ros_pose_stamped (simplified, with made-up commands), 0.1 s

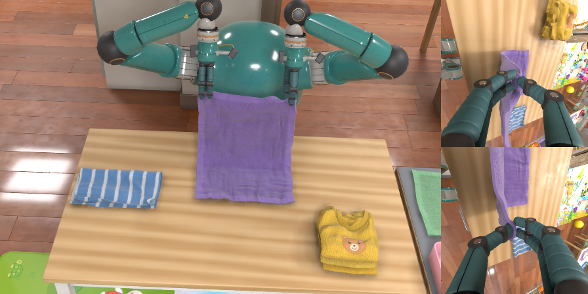R 404 -143 1036, 38 -1 -92, 92 0 38, 0, tips 0 -8 145, 12 7 146, -12 6 147. L 404 95 1026, 39 0 -92, 92 -1 39, 0, tips 0 12 146, 12 -3 147, -12 -4 147. Base. Camera 1653 -85 1993, -73 -1 -68, -3 100 2
right_pose: {position: {x: 0.4040, y: -0.1433, z: 1.0358}, orientation: {x: 0.695, y: 0.693, z: 0.135, w: 0.140}}
right_gripper: {position: 0.0000}
right_thumb: {thumb_x: 0.0000, thumb_y: -0.0079, thumb_z: 0.1453}
right_index: {index_x: 0.0115, index_y: 0.0066, index_z: 0.1456}
right_middle: {middle_x: -0.0115, middle_y: 0.0064, middle_z: 0.1473}
left_pose: {position: {x: 0.4036, y: 0.0954, z: 1.0259}, orientation: {x: 0.696, y: 0.689, z: 0.142, w: 0.140}}
left_gripper: {position: 0.0000}
left_thumb: {thumb_x: 0.0000, thumb_y: 0.0118, thumb_z: 0.1456}
left_index: {index_x: 0.0115, index_y: -0.0025, index_z: 0.1472}
left_middle: {middle_x: -0.0115, middle_y: -0.0040, middle_z: 0.1465}
base: {forward: 0.0000, left: 0.0000, turn_left: 0.000}

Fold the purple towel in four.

right_pose: {position: {x: 0.3905, y: -0.1417, z: 1.0180}, orientation: {x: 0.700, y: 0.694, z: 0.117, w: 0.121}}
right_thumb: {thumb_x: 0.0000, thumb_y: 0.0010, thumb_z: 0.1414}
right_index: {index_x: 0.0115, index_y: 0.0014, index_z: 0.1435}
right_middle: {middle_x: -0.0115, middle_y: -0.0031, middle_z: 0.1431}
left_pose: {position: {x: 0.3902, y: 0.0964, z: 1.0086}, orientation: {x: 0.699, y: 0.693, z: 0.124, w: 0.124}}
left_thumb: {thumb_x: 0.0000, thumb_y: 0.0011, thumb_z: 0.1410}
left_index: {index_x: 0.0115, index_y: 0.0076, index_z: 0.1424}
left_middle: {middle_x: -0.0115, middle_y: 0.0029, middle_z: 0.1433}
base: {forward: 0.0001, left: 0.0001, turn_left: 0.000}
